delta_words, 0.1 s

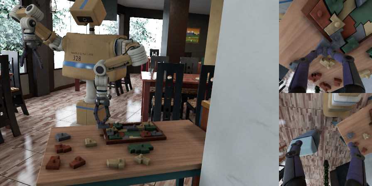R -621 170 1258, 0 100 0, 95 0 -32, 126, tips 0 -74 146, 0 74 147. L -190 450 1145, 0 100 -1, 92 0 -40, 8, tips 0 12 146, 0 -13 146. Base. Camera 1261, 1 23 97, 100 -5 0

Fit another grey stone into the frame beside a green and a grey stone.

R down 1 L right 41 near 10 ccw 25 close 8t500488495i500519492 B500500500
